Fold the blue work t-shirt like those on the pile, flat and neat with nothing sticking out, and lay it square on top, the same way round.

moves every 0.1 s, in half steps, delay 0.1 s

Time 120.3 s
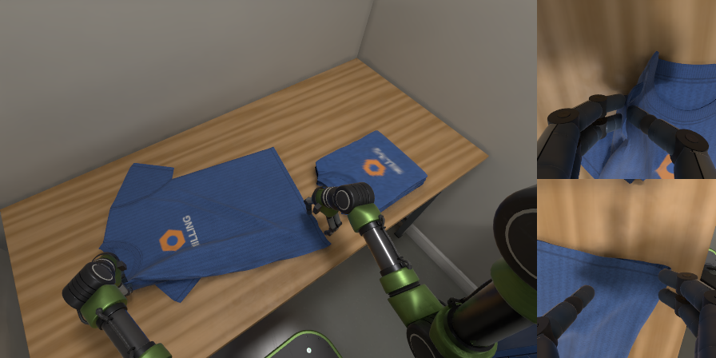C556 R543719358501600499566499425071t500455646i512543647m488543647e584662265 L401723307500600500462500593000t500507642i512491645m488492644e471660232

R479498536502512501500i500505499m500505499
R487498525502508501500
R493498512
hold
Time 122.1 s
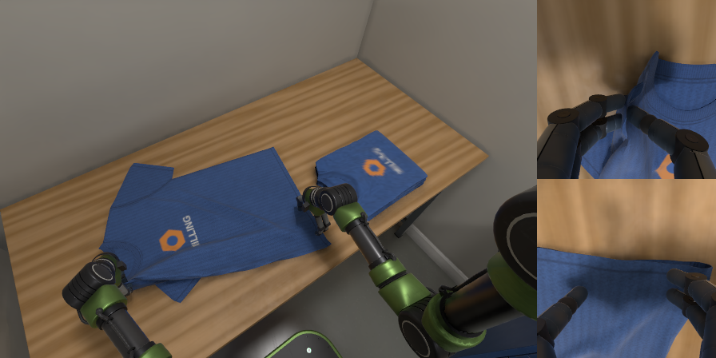C556 R537729363500600500558499419085t500449646i512550646m488550646e583662271 L401723307500600500462500593000t500507642i512491645m488492644e471660232

R498522493
hold
hold
hold
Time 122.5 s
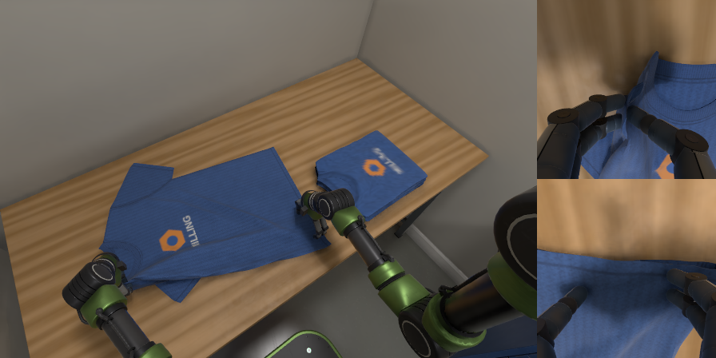C556 R537733362501600499557499418085t500449646i512550646m488550646e583662271 L401723307500600500462500593000t500507642i512491645m488492644e471660232

hold
R501500498
R501502498
R501506498
R501508498
R501510498
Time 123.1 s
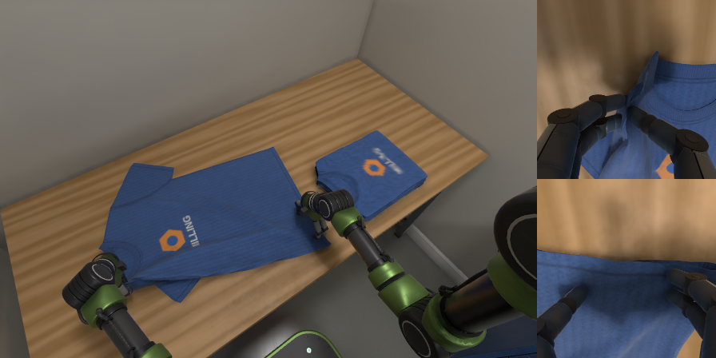C556 R537734362501600500557499418085t500449646i512550646m488550646e583662271 L401723307500600500462500593000t500507642i512491645m488492644e471660232

R501512498
R501510498
R501508498i500499501m500499501
hold
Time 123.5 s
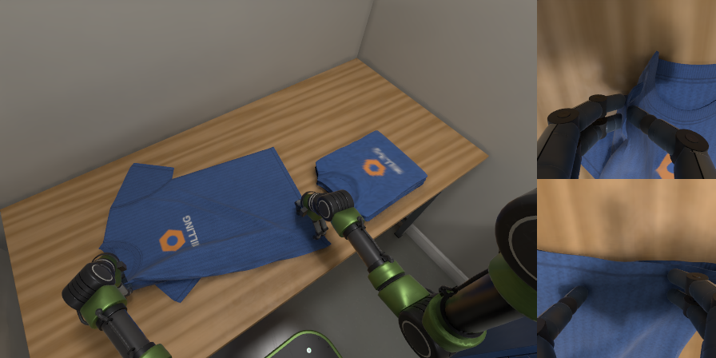C556 R537734362500600500557500418085t500449646i512551646m488551646e583662271 L401723306500600500462500593000t500507642i512491645m488492644e471660232

Rt500498500
R502508497
hold
R502506497
Ri500498500m500498500
Rt500499499
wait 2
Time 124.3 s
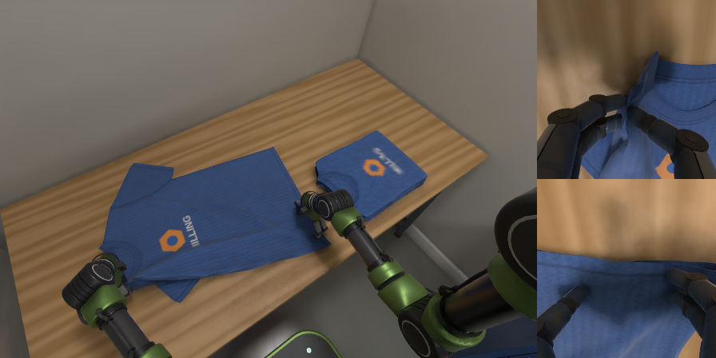C556 R537734362501600499557499418086t500448645i512551646m488551646e583663271 L401723307500600500462500593000t500507642i512491645m488492644e471660232

Rt500499500i500498501
hold
R501506498t500506501i500496501m500496501
R499506502t500518500i500487500m500487500
R496506505t500530497i500477499m500478499
R495508506t500536492i500471496m500472496
R497508508t500531491i500472495m500473495
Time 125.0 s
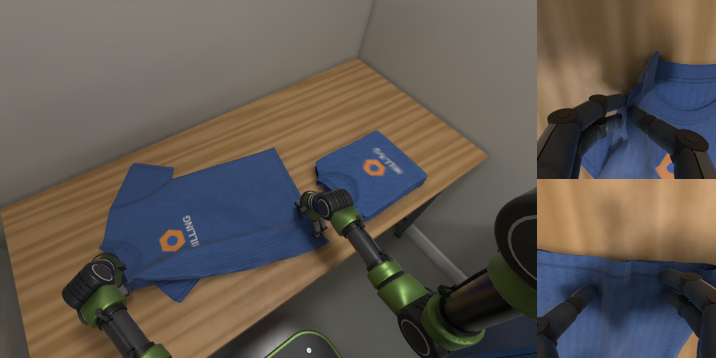C556 R536734363501600499557499418062t500463645i512542647m488541646e583663272 L401723307500600500462500593000t500507642i512491645m488492644e471660232

R496506509t500517495i500480496m500481496
R496502509t500505500i500491499m500491499
R495500506t500491505i500505502m500504502
R495500506t500482507i500512504m500512504
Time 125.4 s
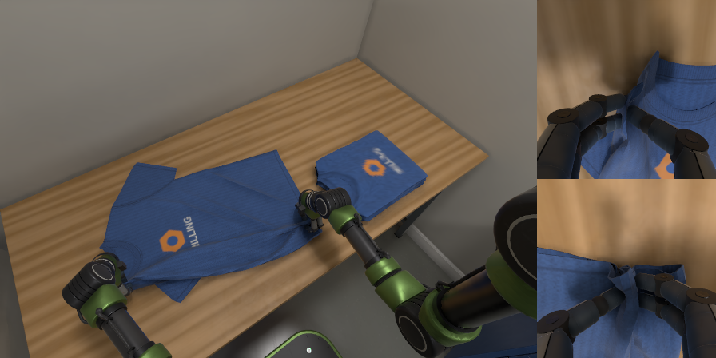C556 R535735364501600499557499418008t500490638i512516642m488516642e582663273 L401723307500600500462500593000t500507642i512491645m488492644e471660232

R495502506t500478506i500516504m500516504
R495504506t500487503i500511503m500511503
R496506505t500492502i500509503m500509503
R496508505t500503500i500500501m500500501
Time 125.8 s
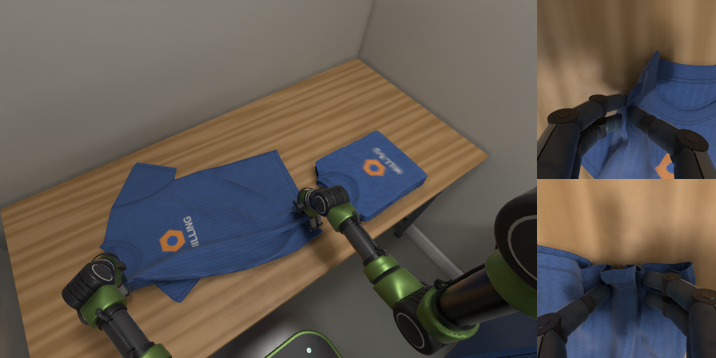C556 R534734366500600500557500418038t500471645i512526645m488526645e581663275 L401723307500600500462500593000t500507642i512491645m488492644e471660232

R496508505t500515496i500490498m500490498
R495508506t500526491i500480495m500480495
R497508508t500529487i500476492m500475492
R496504509t500522490i500480493m500480493
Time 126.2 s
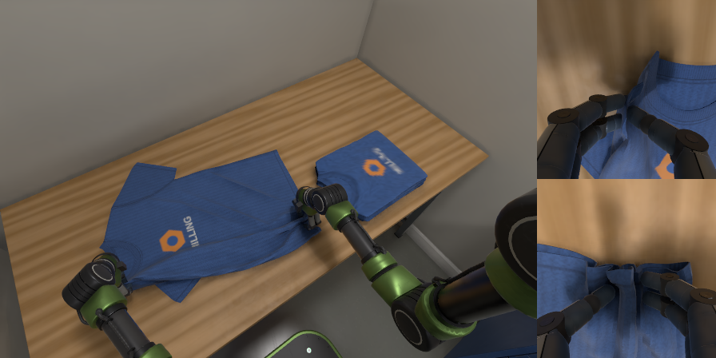C556 R533734367501600499557499418019t500484642i512519644m488520644e580663277 L401723307500600500462500593000t500507642i512491645m488492644e471660232

R496502509t500513495i500486496m500485496
R494504508t500513494i500486495m500485495
R495506506t500515494i500485495m500484495
R495506506t500516492i500484494m500483493
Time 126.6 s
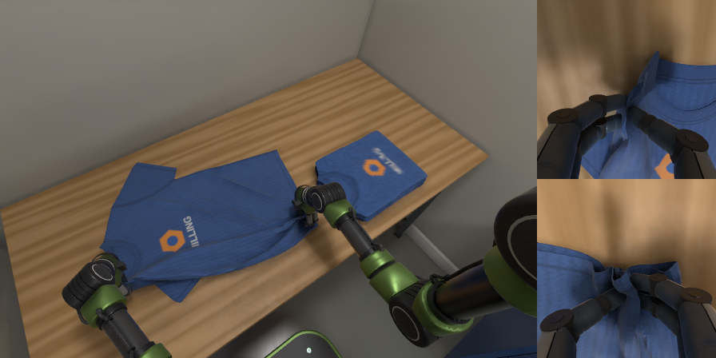C556 R532735368501600499557499418002t500493639i512511643m488512643e580663278 L401723307500600500462500593000t500507642i512491645m488492644e471660232

R497508508
R498508506t500517491i500483493m500482493
hold
hold
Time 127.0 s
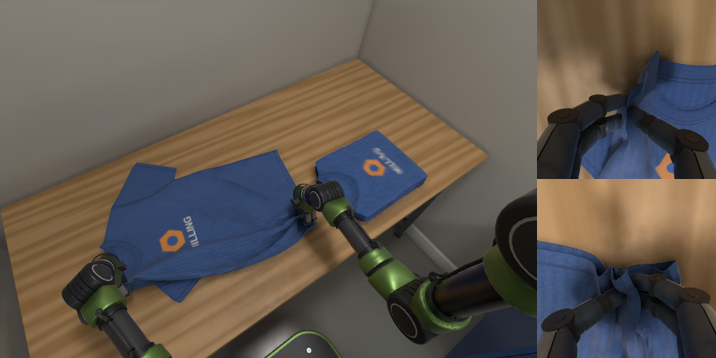C556 R531735370501600499557499418002t500493640i512511643m488512644e579663280 L401723307500600500462500593000t500507642i512491645m488492644e471660232

hold
R500506500
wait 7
R503500500 L500498500
R502492501 L497496500
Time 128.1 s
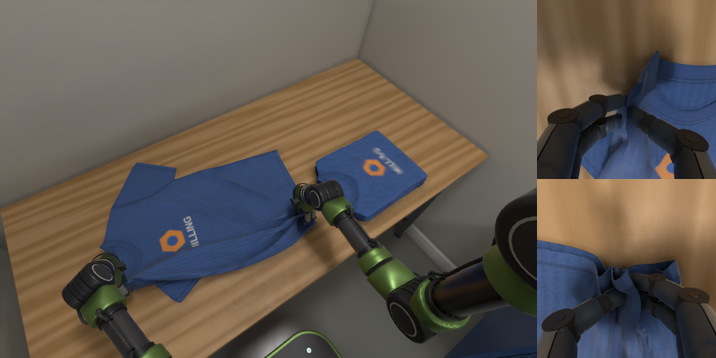C556 R531735370501600499557499418002t500493640i512511644m488512644e579663280 L401723307500600500462500593000t500507642i512491645m488492644e471660232

R502482504502498501500i500483493 L496492499
R500472507t500518491m500481492 L496490499
R501464508502496501500i500482492 L496486499
R499460512m500481491 L494484501
